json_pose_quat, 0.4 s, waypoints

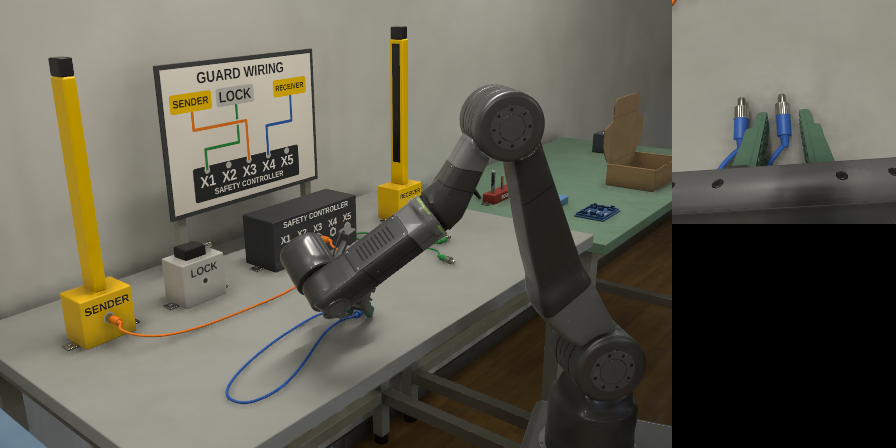R 474 28 16, -6 -74 -67, -100 7 0, 29. Base. Camera 4 1111 569, 41 -86 -31, -91 -42 -3
{"arm": {"position": [0.474, 0.028, 0.016], "rotation": [0.297, 0.623, -0.670, 0.273], "gripper": 0.029}, "base": [0.000, 0.000, 0.000]}

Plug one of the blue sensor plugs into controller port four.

{"arm": {"position": [0.474, 0.029, 0.017], "rotation": [0.294, 0.626, -0.668, 0.275], "gripper": 0.000}}
